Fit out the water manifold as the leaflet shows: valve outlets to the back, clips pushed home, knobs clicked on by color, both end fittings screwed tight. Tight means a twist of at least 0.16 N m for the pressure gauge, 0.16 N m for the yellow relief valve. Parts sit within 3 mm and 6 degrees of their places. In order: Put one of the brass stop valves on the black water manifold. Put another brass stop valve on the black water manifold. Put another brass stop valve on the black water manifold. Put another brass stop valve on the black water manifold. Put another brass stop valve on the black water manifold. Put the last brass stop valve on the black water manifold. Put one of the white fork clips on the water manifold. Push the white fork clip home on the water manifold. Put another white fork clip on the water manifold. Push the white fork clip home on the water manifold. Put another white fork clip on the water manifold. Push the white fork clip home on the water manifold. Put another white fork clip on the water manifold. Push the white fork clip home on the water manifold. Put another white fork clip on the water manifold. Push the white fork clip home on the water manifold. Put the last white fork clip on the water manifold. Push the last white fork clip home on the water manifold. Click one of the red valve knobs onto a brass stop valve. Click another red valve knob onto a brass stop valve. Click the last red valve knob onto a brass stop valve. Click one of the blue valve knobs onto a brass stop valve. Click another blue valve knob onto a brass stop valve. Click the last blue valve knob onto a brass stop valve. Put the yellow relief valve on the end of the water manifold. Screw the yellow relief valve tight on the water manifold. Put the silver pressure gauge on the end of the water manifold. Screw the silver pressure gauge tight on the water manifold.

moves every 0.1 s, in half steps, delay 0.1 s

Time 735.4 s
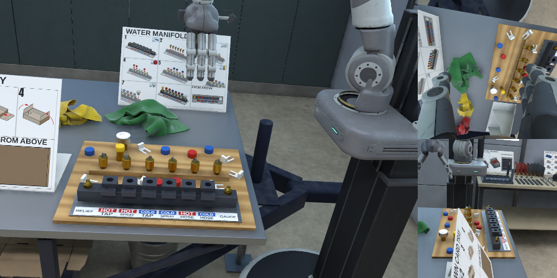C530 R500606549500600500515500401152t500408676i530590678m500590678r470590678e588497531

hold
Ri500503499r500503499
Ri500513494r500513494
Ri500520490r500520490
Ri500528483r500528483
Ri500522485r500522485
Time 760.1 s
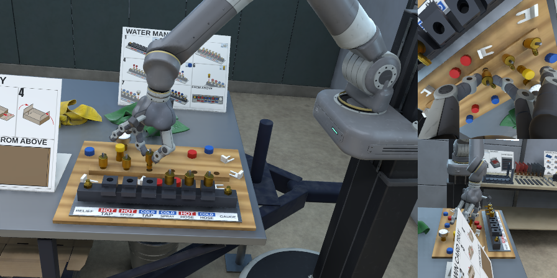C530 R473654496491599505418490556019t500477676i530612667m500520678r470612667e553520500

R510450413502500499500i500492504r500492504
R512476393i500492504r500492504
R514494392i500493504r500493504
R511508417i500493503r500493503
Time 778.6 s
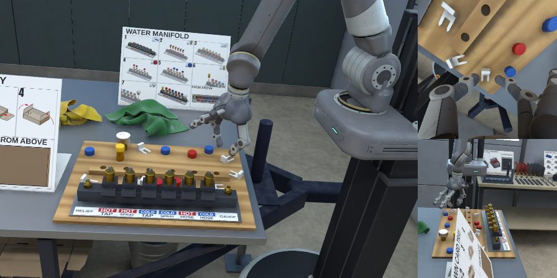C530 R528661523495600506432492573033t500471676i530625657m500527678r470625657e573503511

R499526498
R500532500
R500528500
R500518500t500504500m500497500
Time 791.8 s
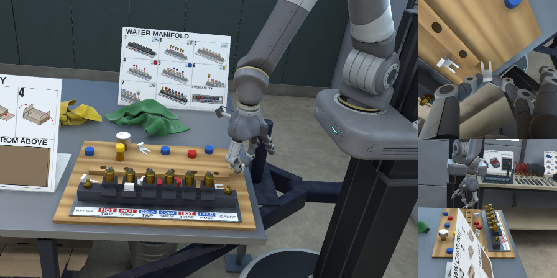C530 R539660502505600505560493579018t500479675i530610668m500520677r470610668e580503492

R485408468500408500500i500492505r500492505
R483436465503398500500i500492505r500492504
R483466465503394500500
R481488464500394500500
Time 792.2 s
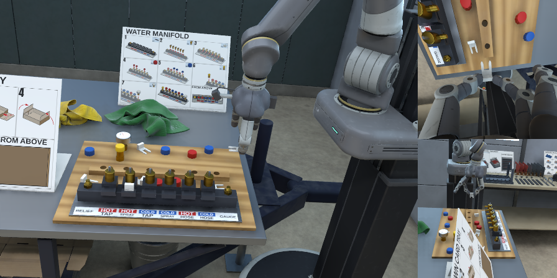C530 R536641496500600507501493600018t500479675i530601674m500520677r470601674e597495503

R481496464499396498500i500499500r500496502
R484500467500398500500
R484500467500402500500
R487498467500404500500i500498500
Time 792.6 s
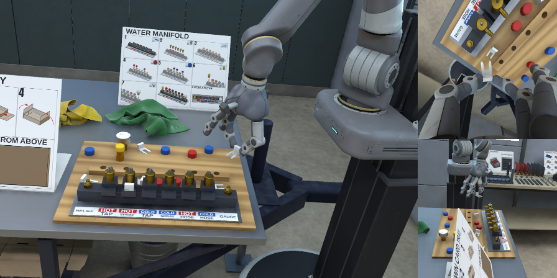C530 R532640488494600505429492570018t500479675i530598675m500520677r470596676e596495504

R485498468498404501500
R485500471497406500500i500497501
R485500471499410498500
R483500470500410500500
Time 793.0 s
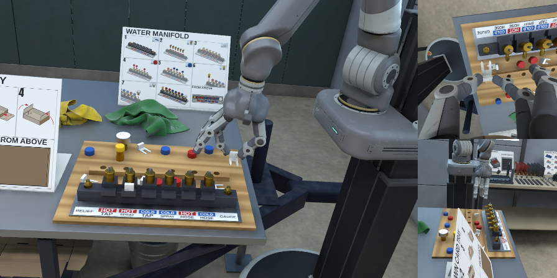C530 R529639481492600500400492503018t500479675i530595676m500520677r470594677e594495504

R486500470498410501500
R486500470498410501500
R485500471500408500500
R482500468500406500500
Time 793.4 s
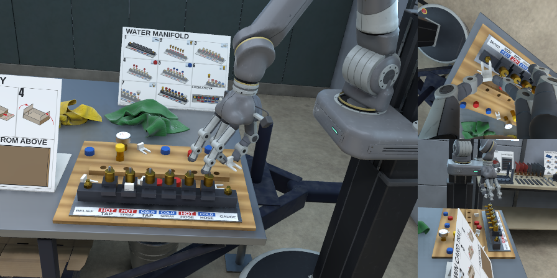C530 R526640474494600495422492439018t500479675i530594676m500520677r470594677e589497505

R482500468499404498500
R482500468499402498500
R481500467500400500500
R483500465500398500500
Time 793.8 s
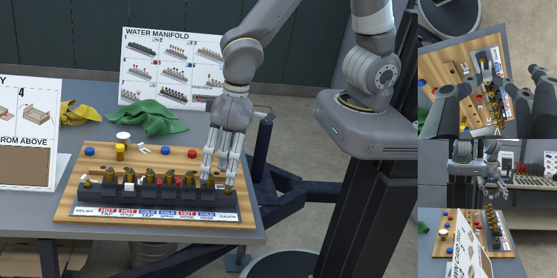C530 R522640467500600492484492402018t500479675i530594676m500520677r470594677e582499506

R484500464498398501500
R484500464497398500500
R483504465500396500500
R481512464500398500500
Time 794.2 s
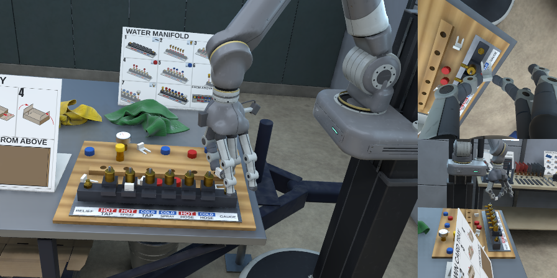C530 R518639459505600494559492419018t500479675i530594676m500520677r470594677e573503506

R485536468500414500500e451534483
R488562476498432501500
R495562484498458501500
R498548494500484500500
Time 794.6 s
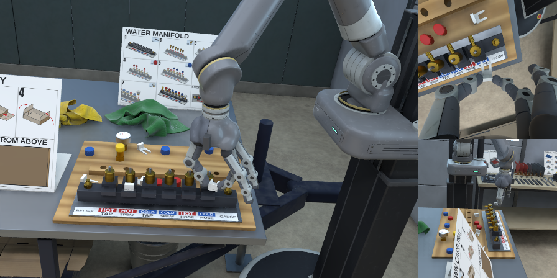C530 R515647452508600499596492474018t500479675i530594676m500520677r470594677e561511503

R500526500
hold
hold
hold
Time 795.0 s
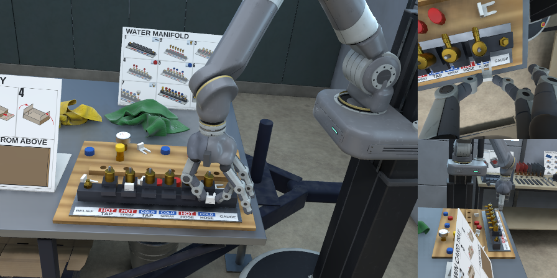C530 R515654451508600499598492481018t500479675i530594676m500520677r470594677e557515502

hold
R498500501498496501500
R498502504498492501500
R499506508500488500500
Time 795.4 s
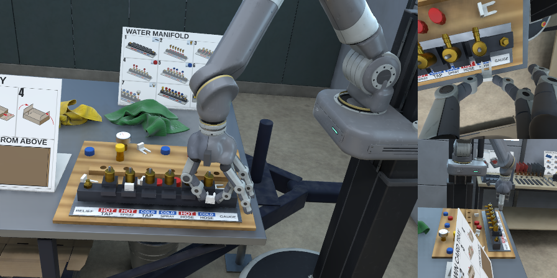C530 R514654451508600499598492482018t500479675i530594676m500520677r470594677e557515502

R497508510500486500500
R497506510499486498500
R499502511
R499500511500498500500
